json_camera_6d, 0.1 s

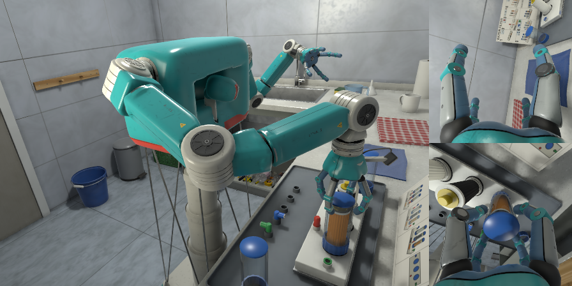R 281 131 628, 7 91 40, -77 31 -56, 60, tips 0 -37 123, 37 0 123, 0 36 123, -36 0 123. L 448 -317 1143, 41 55 -73, -84 54 -6, 126, tips 0 73 123, 73 0 123, 0 -73 123, -73 0 123. Base. Camera 566, -7 -91 -40
{"right": {"position": [0.281, 0.131, 0.628], "rotation": [0.633, 0.270, -0.726, -0.771, 0.309, -0.557], "gripper": 0.060, "thumb": [0.000, -0.037, 0.123], "index": [0.037, 0.000, 0.123], "middle": [0.000, 0.036, 0.123], "ring": [-0.036, 0.000, 0.123]}, "left": {"position": [0.448, -0.317, 1.143], "rotation": [-0.364, -0.640, -0.677, -0.839, 0.541, -0.061], "gripper": 0.126, "thumb": [0.000, 0.073, 0.123], "index": [0.073, 0.000, 0.123], "middle": [0.000, -0.073, 0.123], "ring": [-0.073, 0.000, 0.123]}, "base": [0.000, 0.000, 0.000]}

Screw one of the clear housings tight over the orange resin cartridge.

{"right": {"position": [0.282, 0.132, 0.628], "rotation": [0.646, 0.265, -0.716, -0.760, 0.313, -0.570], "gripper": 0.062, "thumb": [0.000, -0.037, 0.123], "index": [0.037, 0.000, 0.123], "middle": [0.000, 0.037, 0.123], "ring": [-0.037, 0.000, 0.123]}, "left": {"position": [0.448, -0.317, 1.143], "rotation": [-0.364, -0.640, -0.676, -0.838, 0.542, -0.061], "gripper": 0.126, "thumb": [0.000, 0.073, 0.123], "index": [0.073, 0.000, 0.123], "middle": [0.000, -0.073, 0.123], "ring": [-0.073, 0.000, 0.123]}, "base": [0.000, 0.000, 0.000]}
